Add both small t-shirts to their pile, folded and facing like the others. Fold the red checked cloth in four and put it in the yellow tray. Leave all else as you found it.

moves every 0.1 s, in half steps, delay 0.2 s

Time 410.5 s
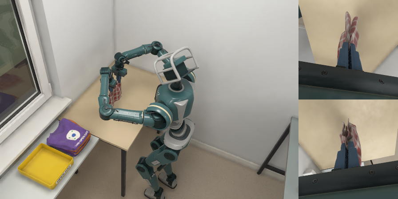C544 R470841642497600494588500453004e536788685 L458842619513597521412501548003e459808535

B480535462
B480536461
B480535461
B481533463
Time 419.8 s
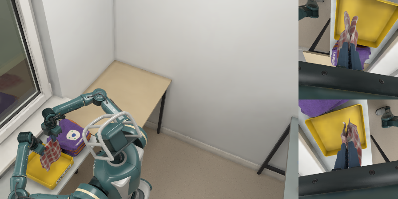C544 R383841502497600494590500457004e448788546 L372841479512597522410501544003e376808395

R436520525505500509500 L435520524505500509500
R439520525504500510500 L437520522504500510500
R445520523504500510500 L442520520504500510500
R448522523507500510500 L445524520504500510500
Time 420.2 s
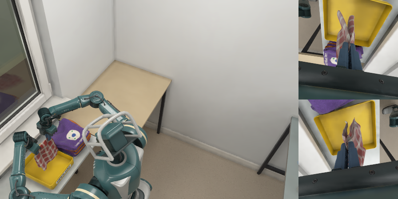C544 R372844506492600497590505456004e444790543 L361844483508597524410496544003e376809398

R449524519507500510500 L449526519504500510500
R452528519504500510500 L451526517505500509500
R452530519502500509500 L454528517505500509500
R454532520503500506500 L454534517504500507500
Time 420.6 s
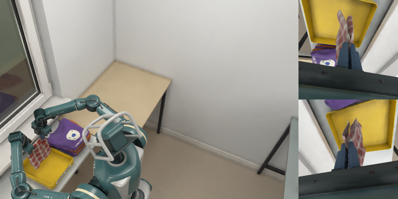C544 R361850510486599500589513457004e439794539 L350850487501596526411489544003e377811403

R455536519503500506500 L454538517503500506500
R457540518504500507500 L455538516503500506500
R462540515504500507500 L462540515503500506500
R468538513503500506500 L468540513503498506500
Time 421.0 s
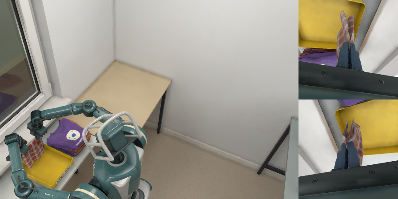C544 R351857515481598501588517457004e435800533 L340857491497596529412484544003e378814409

R477538510503500506500 L477538510503498506500
R486538505503500506500 L487538506503500506500
R494538503 L494538503
R497538500503500503500 L497536500501500504500
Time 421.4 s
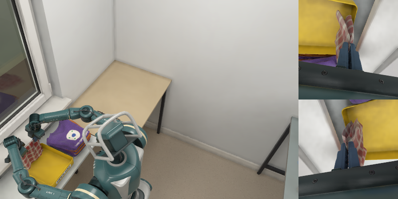C544 R345866517478597503588521457004e431806528 L334866493494595530412480544003e379817414

R497534500 L499536501
R500532500 L500532500501500501500
R504526499500500503500 L504526499501500501500
R510520496 L509520495
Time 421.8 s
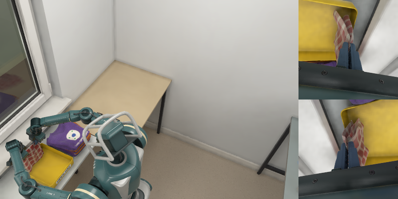C544 R344874517476597504587523457004e431810528 L333874494492595531413478544003e379821414

R519518491 L519516491
R526516487 L526516487
R532512485 L532514485
R535508485 L535508485
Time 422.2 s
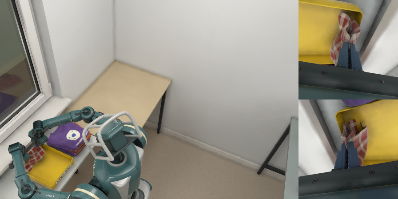C544 R347879516475597504587524457004e432812531 L336878492491594531413477544003e379824410

R523504490 L523504490
hold
hold
R500500500 L500500500
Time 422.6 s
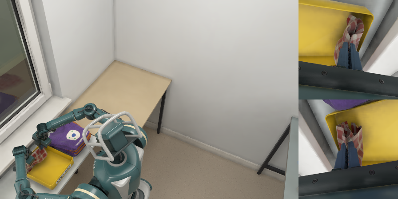C544 R352880513475597504587525457004e435810537 L341880490491594532413477544003e378825404

hold
R501498499 L501498499
R507494496 L507494496
R517488492 L516488491
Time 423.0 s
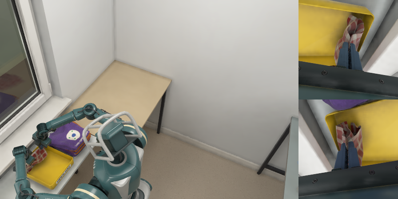C544 R352880513475597504587524457004e435810537 L341880490491595531413477544003e378825404

R522486491 L520486490
R522490491 L522488491
R523494490 L522494491
R523498490 L523498490
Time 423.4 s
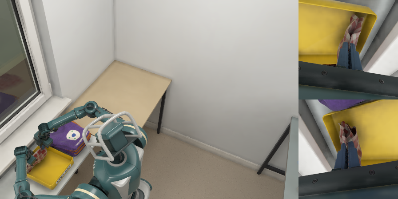C544 R356877512475597505587525457004e437808539 L345878488491594532413477544003e377825401

R523498490 L523498490
R523500490 L523500490
R523502490 L525502489
R522504488e505490506 L522504488
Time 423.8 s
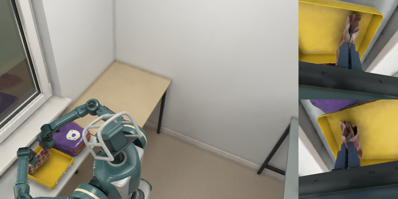C544 R360877510475597505587525457004e439806542 L349877486491594532413477544003e377824397

R515502492e503492503 L513502494
Re501496501
hold
hold
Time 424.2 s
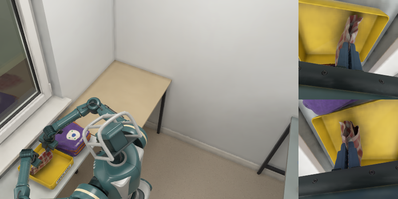C544 R365877508475597505587525457004e441804544 L353877484491594532413477544003e377825393

hold
hold
hold
L501500501
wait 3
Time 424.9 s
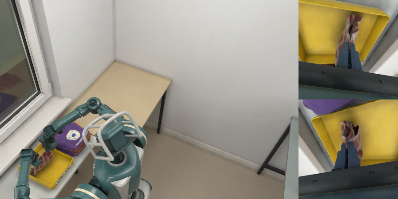C544 R365877508475597505587524457004e441804544 L353877484491594531413477544003e377824393

R507508496 L507508496
R516514491 L515516492501500501500
R520518490500500503500 L520518490
R519518491 L520518490501500501500
